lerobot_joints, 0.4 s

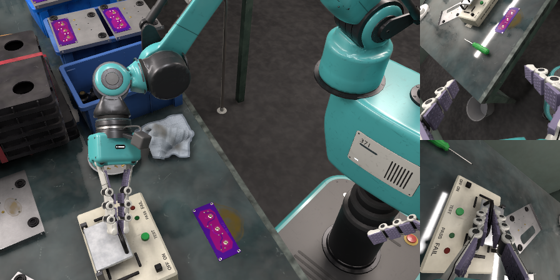R joints 22 47 140 50 76 70, 685 -242 900, 51 60 -62, 86 -30 41, 7. L joints 17 17 159 46 73 87, 458 123 934, 48 -58 -66, -86 -45 -24, 116. Torso joints 124. Camera 861 157 1568, -48 -47 -74, -71 71 1
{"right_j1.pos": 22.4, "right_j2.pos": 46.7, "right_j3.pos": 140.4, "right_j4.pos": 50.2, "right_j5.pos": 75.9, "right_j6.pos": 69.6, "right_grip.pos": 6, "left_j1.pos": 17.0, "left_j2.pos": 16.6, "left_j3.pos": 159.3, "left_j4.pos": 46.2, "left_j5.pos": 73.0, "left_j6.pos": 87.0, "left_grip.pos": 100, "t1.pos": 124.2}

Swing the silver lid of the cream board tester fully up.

{"right_j1.pos": 22.2, "right_j2.pos": 47.7, "right_j3.pos": 132.4, "right_j4.pos": 49.3, "right_j5.pos": 78.0, "right_j6.pos": 72.7, "right_grip.pos": 0, "left_j1.pos": 16.9, "left_j2.pos": 16.7, "left_j3.pos": 159.3, "left_j4.pos": 46.2, "left_j5.pos": 73.0, "left_j6.pos": 87.1, "left_grip.pos": 100, "t1.pos": 124.3}
